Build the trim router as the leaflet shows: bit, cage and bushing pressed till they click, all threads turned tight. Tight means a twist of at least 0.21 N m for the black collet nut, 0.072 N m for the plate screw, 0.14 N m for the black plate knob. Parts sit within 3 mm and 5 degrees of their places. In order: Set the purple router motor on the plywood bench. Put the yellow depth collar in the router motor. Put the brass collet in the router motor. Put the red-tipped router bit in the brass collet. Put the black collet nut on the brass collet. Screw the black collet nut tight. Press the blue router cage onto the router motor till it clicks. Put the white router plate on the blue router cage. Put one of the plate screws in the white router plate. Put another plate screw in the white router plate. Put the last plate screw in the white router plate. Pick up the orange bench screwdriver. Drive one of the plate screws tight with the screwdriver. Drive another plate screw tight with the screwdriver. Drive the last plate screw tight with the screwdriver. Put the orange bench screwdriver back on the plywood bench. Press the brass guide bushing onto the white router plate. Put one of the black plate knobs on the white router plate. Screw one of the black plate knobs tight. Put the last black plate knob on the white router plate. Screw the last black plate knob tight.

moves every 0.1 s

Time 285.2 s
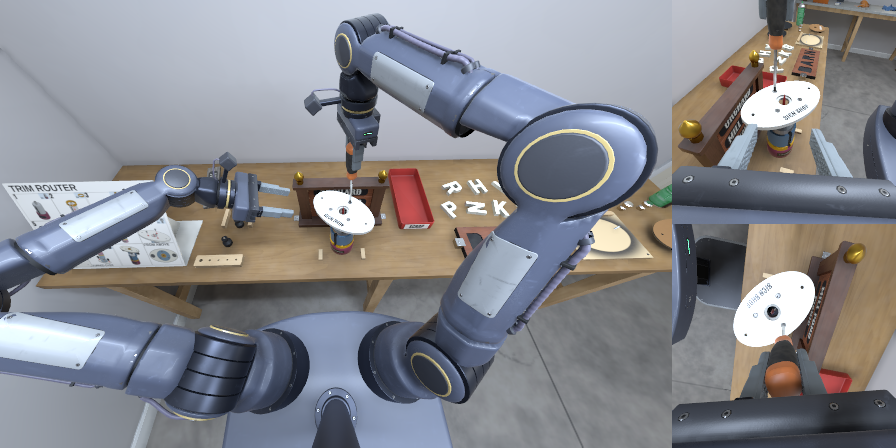C556 R510592357500600499467501594029e555535292 L471611341586547521523500403060e376571265 E497556

R501494500501479500500e505502503
R501496498501459500500
R501498498500448500500
R500499498500446500500
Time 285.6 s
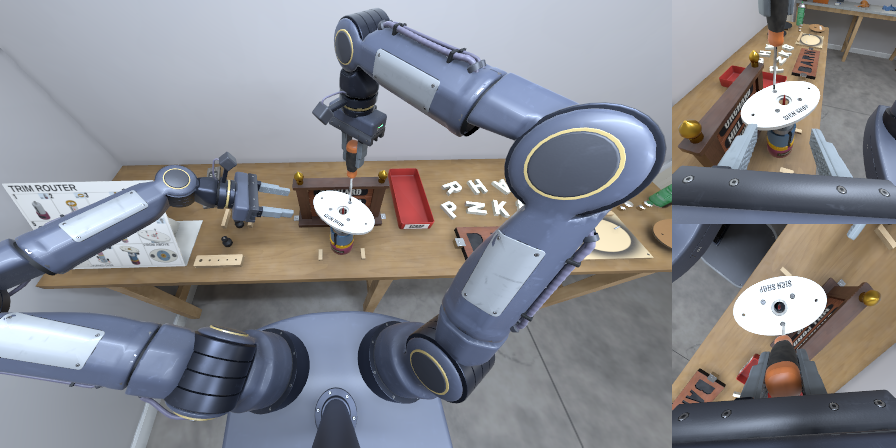C556 R510591357500600500420500560029e558536294 L471610341586547521523500403060e376571265 E497556

R500499499500447500500
R500499499500446500500
R500499499500446499500
R501500498500446499500
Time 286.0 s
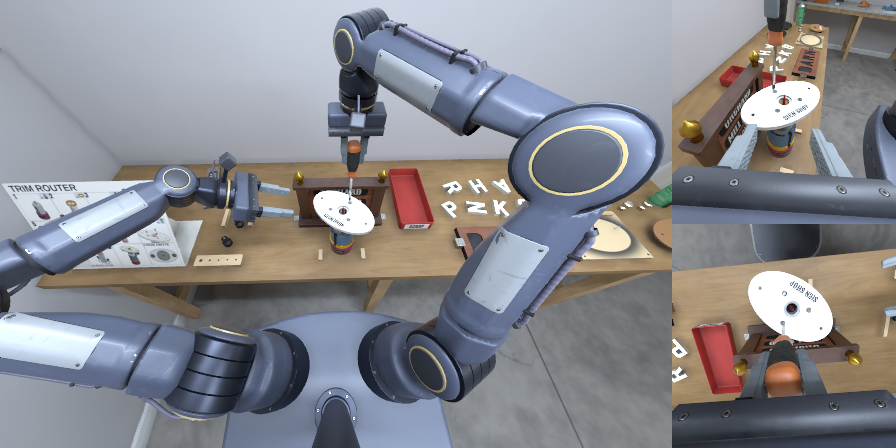C556 R510591357500600500401500486029e560537296 L471611341586547521523500403060e376571265 E497556

R501500497500445500500
R501499498500446500500
R501499498500446500500
R501499498500445500500e507506508
